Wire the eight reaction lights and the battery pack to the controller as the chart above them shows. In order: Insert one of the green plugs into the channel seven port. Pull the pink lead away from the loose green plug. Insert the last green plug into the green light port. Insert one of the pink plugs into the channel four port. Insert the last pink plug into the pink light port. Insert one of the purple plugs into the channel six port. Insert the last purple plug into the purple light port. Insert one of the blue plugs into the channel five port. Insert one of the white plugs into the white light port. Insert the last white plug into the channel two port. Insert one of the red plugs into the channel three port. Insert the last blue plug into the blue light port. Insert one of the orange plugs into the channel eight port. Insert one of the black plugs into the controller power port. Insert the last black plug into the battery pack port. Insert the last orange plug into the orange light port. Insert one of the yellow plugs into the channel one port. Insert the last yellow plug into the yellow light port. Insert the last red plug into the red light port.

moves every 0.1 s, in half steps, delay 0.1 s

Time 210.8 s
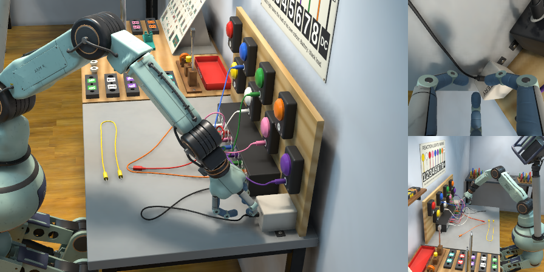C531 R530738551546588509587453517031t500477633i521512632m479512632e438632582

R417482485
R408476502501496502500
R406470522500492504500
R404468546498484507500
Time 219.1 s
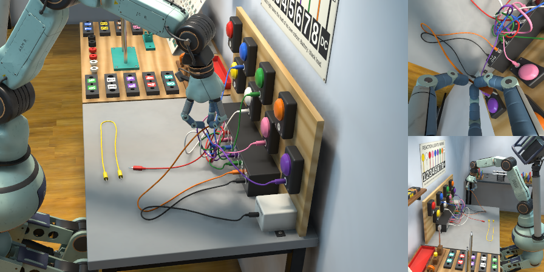C531 R520692574518598505596481521010t500477633i507501635m492501636e427618598

R606514512
R584508512
R557504510
R537502507
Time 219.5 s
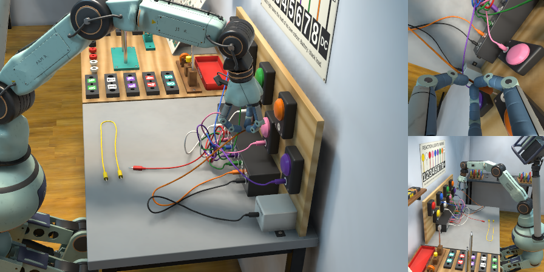C531 R537693577518598505596481520010t500477633i507501635m492501636e442633594

R519500503
R507500502499500498500
R500502500
hold
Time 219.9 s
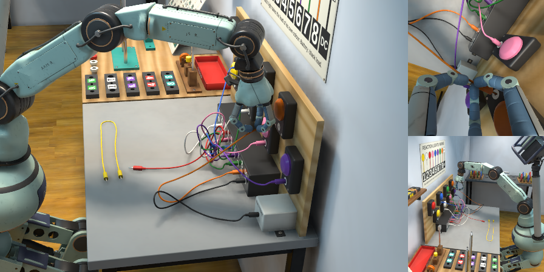C531 R541693577519598504596481520010t500477633i507500635m492501636e444635594

R500500500
hold
R505504496
R510508492
R512510491
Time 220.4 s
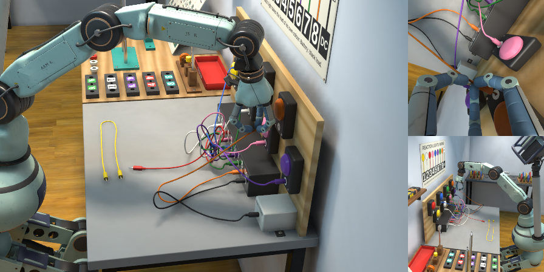C531 R541694577519598504596480520010t500477633i507500635m492501636e445637594

R512508493
R508500499
R505490502499500498500
R506482504502500493500
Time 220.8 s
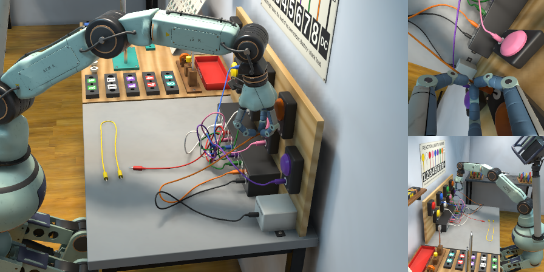C531 R543695576519598504596481520010t500477633i507500635m492500635e447639593

R509482505501500487500
R515488505503500480500
R519492505506500472500
R521496505507500469500
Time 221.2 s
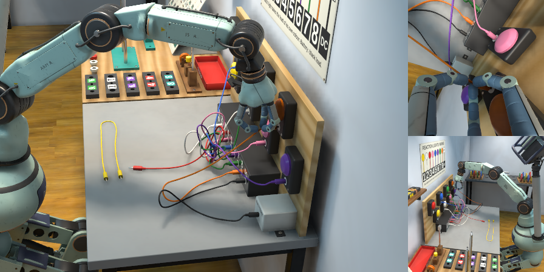C531 R545692576530595506593470520011t500475634i507497635m492497635e441632594

R524496506507502467500
R529496508504502477500i489505495m511504495
R526496507
R524494506i488506496m512506496
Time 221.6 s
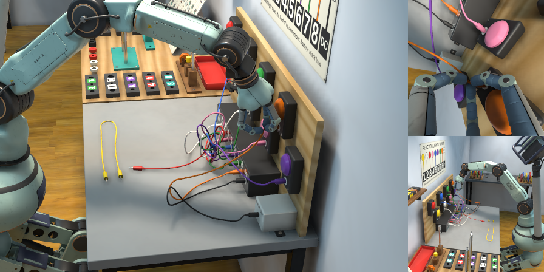C531 R548692577545589509587454517017t500474634i508492632m492492633e438628595

hold
hold
R517496506
R515496505
R503498503
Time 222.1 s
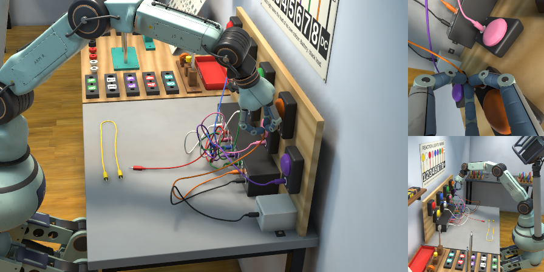C531 R549692577545589509587454517019t500473634i508490632m492491632e438628595

R491498499
R484498498
R486500497
R491498499
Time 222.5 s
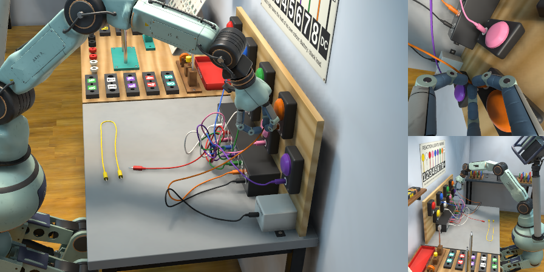C531 R546692577546588509586453517011t500476633i508498636m491498636e435625596

hold
R497498499
hold
Rt500507500i502506496m498506496
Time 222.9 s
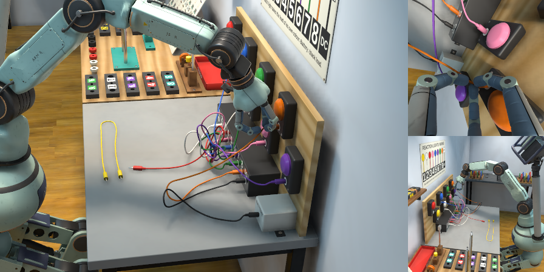C531 R546692577546588509586453517010t500477633i508500636m492500636e434624596

Rt500501500i516514495m486513495
Ri517515494m484514494
R500494500t500498499i513511497m487511497
R500492500i503503500m497503500
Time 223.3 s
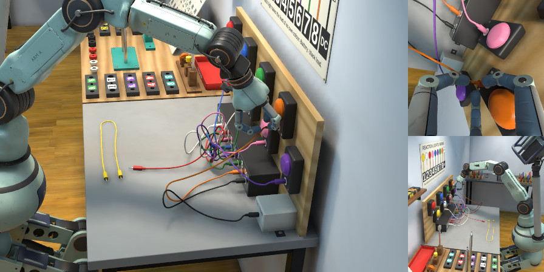C531 R545691577547588509586453517032t500478633i522513630m478513630e434624596

R494482500t500499500i498499502m502499502
R486470497t500499500i497497502
R472454494m502498501
R454446492
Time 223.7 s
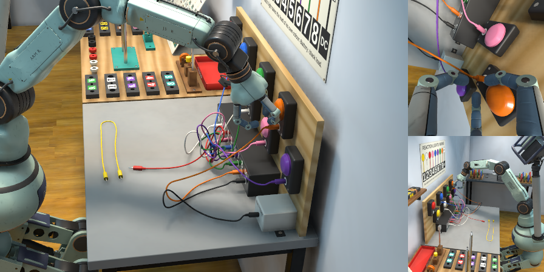C531 R542685576547588509586452517030t500477633i520512632m480512632e431621596

R431462493499508503500
R412490494500520504500
R396506498499536509500
R387514501501550513500
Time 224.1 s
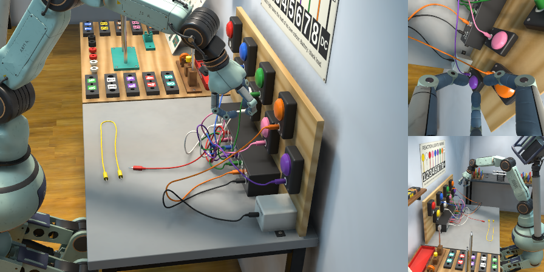C531 R524681574545589502589455504030t500477633i520511632m480511632e415610601

R385522513501558514500
R390532520504558516500
R396544530504558516500
R405554537506558515500
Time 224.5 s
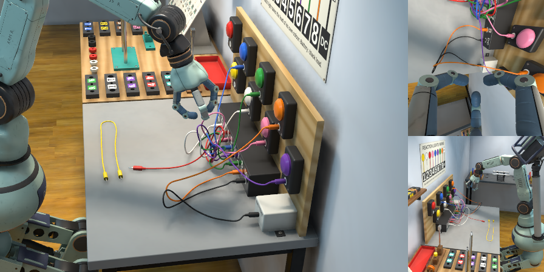C531 R499688578534593487586464465030t500477633i520511632m480511632e399603609

R411560546508558514500
R415564551507558512500
R415566553509560512500
R416566550511558511500
